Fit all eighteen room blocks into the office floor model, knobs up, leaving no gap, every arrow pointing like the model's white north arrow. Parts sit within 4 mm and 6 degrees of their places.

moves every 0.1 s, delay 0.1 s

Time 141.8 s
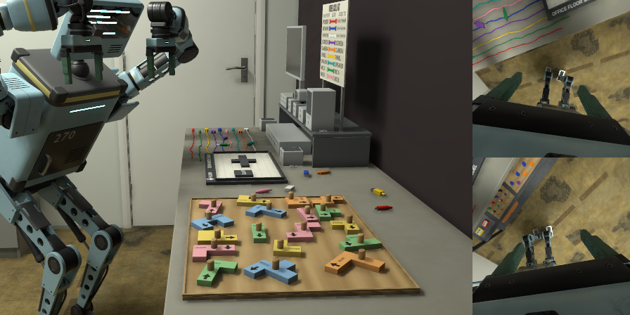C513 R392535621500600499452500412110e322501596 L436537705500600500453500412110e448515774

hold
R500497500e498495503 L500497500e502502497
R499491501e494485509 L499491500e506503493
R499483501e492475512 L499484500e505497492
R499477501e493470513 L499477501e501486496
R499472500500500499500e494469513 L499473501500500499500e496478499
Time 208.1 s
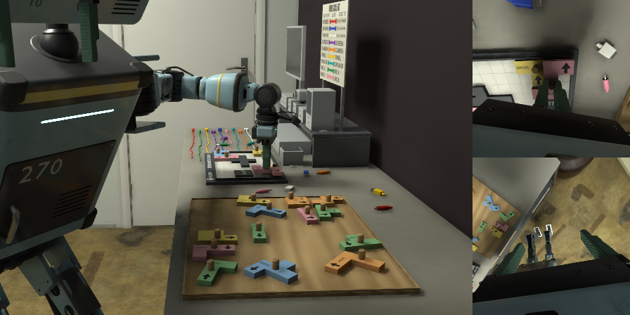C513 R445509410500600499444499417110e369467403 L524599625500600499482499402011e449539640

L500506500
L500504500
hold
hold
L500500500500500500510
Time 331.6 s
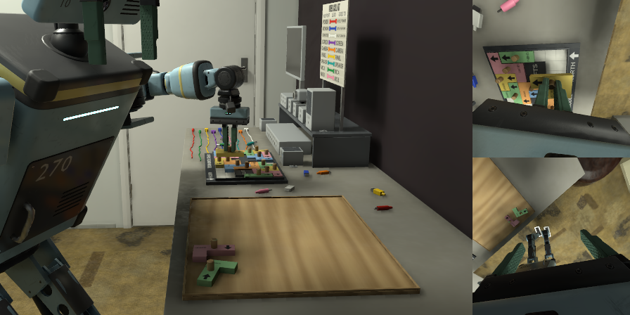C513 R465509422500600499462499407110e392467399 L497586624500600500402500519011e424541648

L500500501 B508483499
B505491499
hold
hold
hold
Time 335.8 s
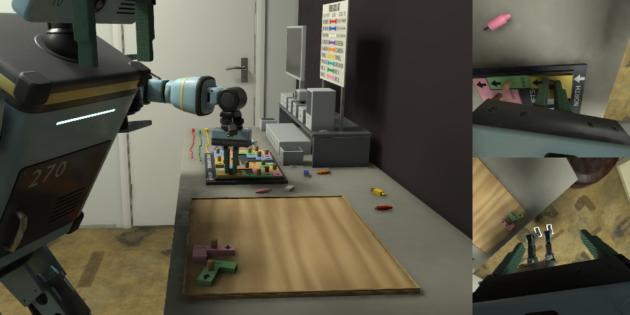C513 R466509413500600499462499408110e392467390 L497601616498600497402499519011e425541639

hold
hold
L500500500500500500510
L500500500500500500507
hold
hold
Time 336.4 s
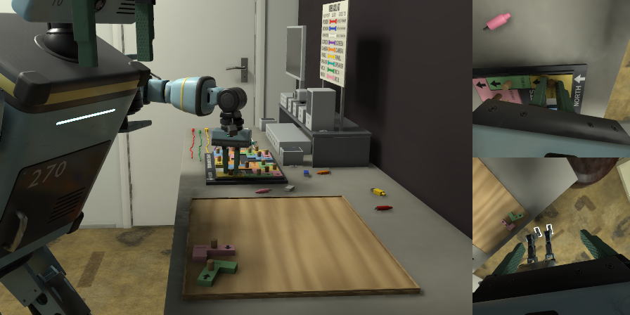C513 R466509413500600499462499408110e392467390 L497601616498600497402499519018e425541639

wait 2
L500490500
L501479497500500500511e502501500
L507472487e511501501
L514469474e525499501
L521470462
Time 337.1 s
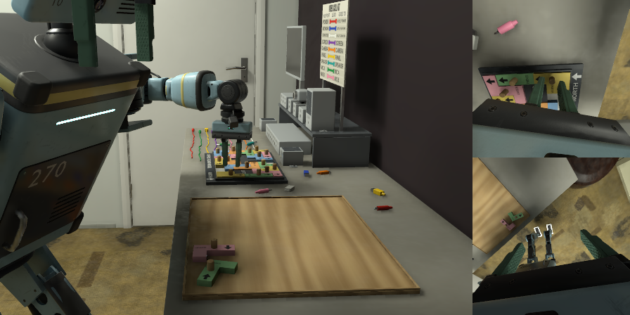C513 R465509413500600499462499408110e392467390 L499593614499600497402499519029e427541639

L525474453501501500500
L525484447
L524493444
L521499442
L518500441
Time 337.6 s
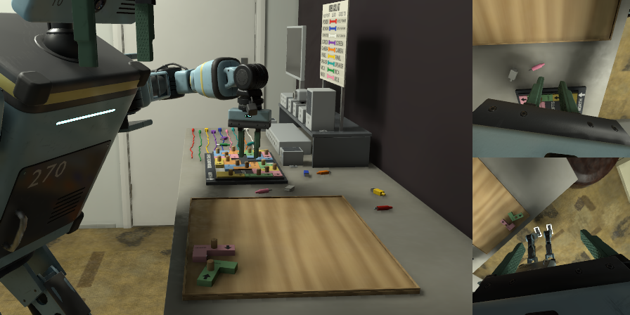C513 R466509413500600499462499408110e392467390 L512582589498600499402499520029e453536637

L512500440500501500500
L508500438
L503501438e548492469
L498500439e545490466
L493500438500501499500e543490460
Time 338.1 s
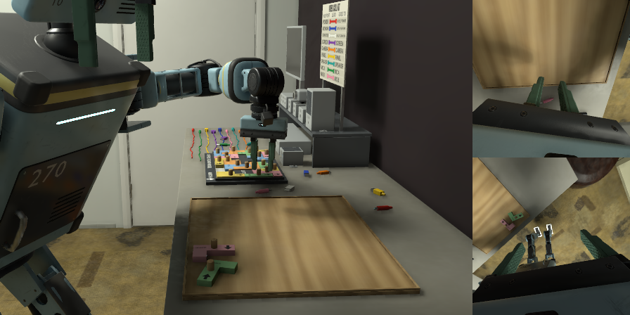C513 R466509413500600499462499408110e392467390 L518582557498600499402498520029e481532623

L489500440
L484499441
L479500442
L474500443e529494448
L471501445500501500500e525491447
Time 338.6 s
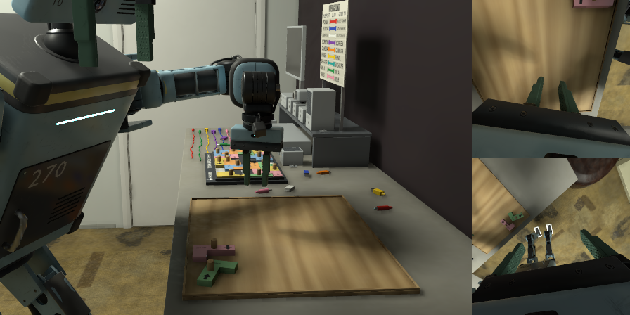C513 R466509413500600499462499408110e392467390 L512582524499600500402499521029e503528600

L469504448
L468509451
L471516457
L475521464500501499500
L483521476e504507468
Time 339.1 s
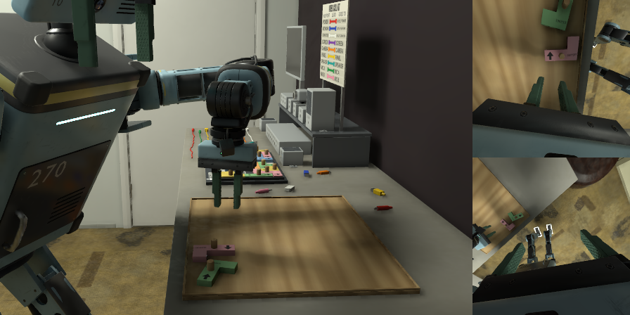C513 R466509413500600499462499408110e392467390 L496586496499600500402499522029e514528571

L490517486
L496510495
L499504498
hold
hold
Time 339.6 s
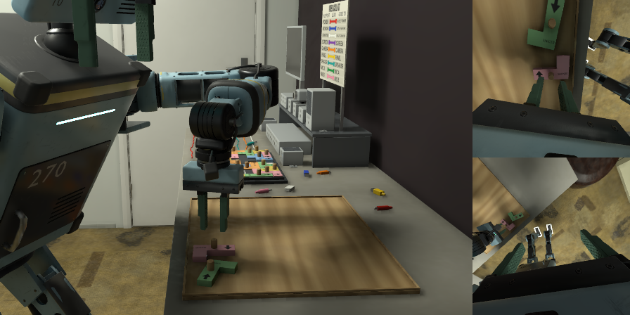C513 R466509413500600499462499408110e392467390 L491594488500600500403500523029e515531561

hold
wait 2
L500506499
L500513498
L500518498
L500518499
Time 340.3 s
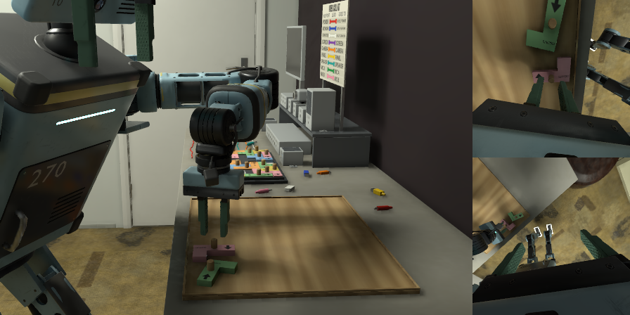C513 R466509413500600499462499408110e392467390 L491597488500600500403500523029e515532560

L500513500
L500508500
L500504500
hold
hold
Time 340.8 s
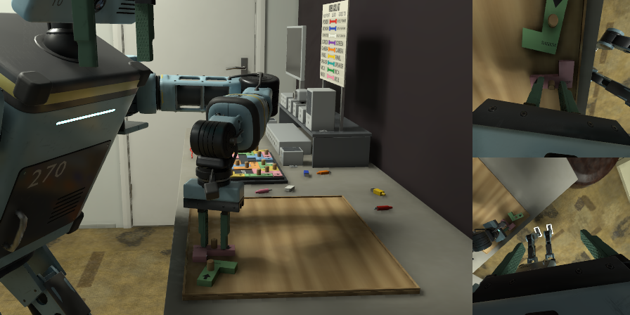C513 R466509413500600499462499408110e392467390 L491602488500600500403500523029e515536560

L500499500500500500470
hold
L500500500
hold
hold
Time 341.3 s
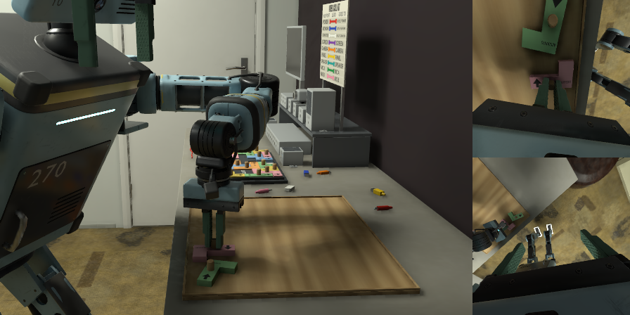C513 R466509413500600499462499408110e392467390 L491602488500600500403500523011e515536560

hold
L500490500
L501480502
L507470509
L513466519500498500500e498479527
L521467532500493500500e494480539
